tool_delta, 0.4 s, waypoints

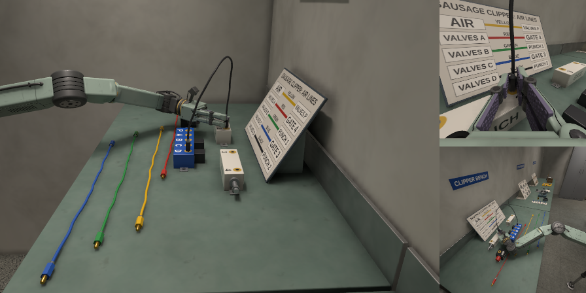R 19 372 1150, 86 8 -51, -51 -1 -86, 14. Base. Camera 452, 1 38 93, 100 -2 0

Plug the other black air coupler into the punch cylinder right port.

R470500505500493499486 B500500500
